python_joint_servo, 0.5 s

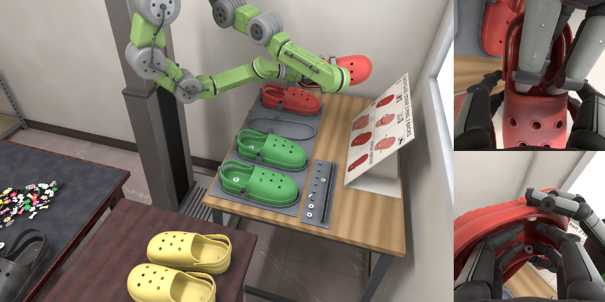R joints -49 -21 50 63 -51 -30 128, 538 185 252, 88 44 -19, 47 -73 49, 16, tips 18 -16 147, 18 16 147, -18 16 147, -18 -17 147. L joints -25 37 34 8 8 -152 10, 560 183 253, -14 89 -43, -25 39 89, 110, tips 18 74 145, 18 -53 152, -18 -44 148, -18 63 144. Torso joints 790. Base. Camera 615 -1040 898, -28 70 -66, 94 35 -3
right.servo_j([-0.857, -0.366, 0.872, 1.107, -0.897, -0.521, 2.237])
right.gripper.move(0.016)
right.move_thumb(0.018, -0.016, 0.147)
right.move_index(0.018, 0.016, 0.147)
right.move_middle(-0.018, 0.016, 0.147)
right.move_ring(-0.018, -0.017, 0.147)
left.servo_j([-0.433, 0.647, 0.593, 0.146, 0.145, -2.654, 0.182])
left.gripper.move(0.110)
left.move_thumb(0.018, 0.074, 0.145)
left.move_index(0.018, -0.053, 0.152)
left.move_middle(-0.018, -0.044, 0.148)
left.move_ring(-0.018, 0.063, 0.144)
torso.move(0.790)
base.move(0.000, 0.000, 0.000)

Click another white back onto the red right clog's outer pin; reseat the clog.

right.servo_j([-0.861, -0.366, 0.876, 1.107, -0.892, -0.531, 2.239])
right.gripper.move(0.000)
right.move_thumb(0.018, -0.005, 0.147)
right.move_index(0.018, 0.004, 0.147)
right.move_middle(-0.018, 0.004, 0.147)
right.move_ring(-0.018, -0.007, 0.147)
left.servo_j([-0.435, 0.658, 0.585, 0.140, 0.150, -2.654, 0.199])
left.gripper.move(0.095)
left.move_thumb(0.018, 0.022, 0.148)
left.move_index(0.019, 0.024, 0.127)
left.move_middle(-0.017, 0.022, 0.119)
left.move_ring(-0.017, -0.014, 0.122)
